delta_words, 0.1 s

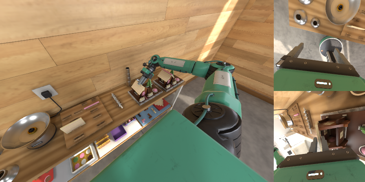R 27 478 550, -57 71 -42, 58 70 42, 15. L -539 284 -9, 0 100 0, 78 0 63, 110. Base. Camera 599, 0 71 70, 100 0 0

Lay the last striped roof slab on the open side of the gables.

R right 4 up 6 away 3 L right 0 tipaway 0 B500500500
